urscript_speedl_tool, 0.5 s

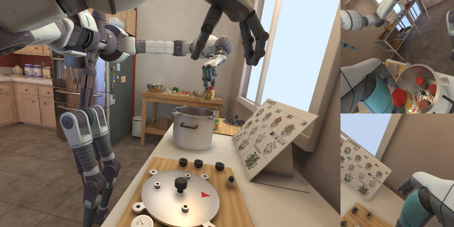R 134 -55 441, -1 100 0, 100 1 -9, 119, tips 21 -14 152, 34 129 154, 9 130 155. L 216 48 879, 9 99 -10, 66 1 75, 25, tips 21 -26 153, 23 -87 155, 9 -55 79. Base. Camera 1213, 2 24 97, 100 -8 0

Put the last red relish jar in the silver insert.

speedl(in_tool([0.000, 0.000, 0.000, 0.00, 0.00, 0.00]), a=5) # right
rq_move(0) # right
set_thumb([0.000, 0.000, 0.000]) # right
set_index([0.000, 0.000, 0.000]) # right
set_middle([0.000, 0.000, 0.000]) # right
speedl(in_tool([-0.056, -0.187, 0.048, 0.09, -0.05, 0.67]), a=5) # left
rq_move(235) # left
set_thumb([0.000, 0.000, 0.000]) # left
set_index([0.000, 0.000, 0.000]) # left
set_middle([0.000, 0.000, 0.000]) # left
set_base([0.000, 0.000, 0.000])
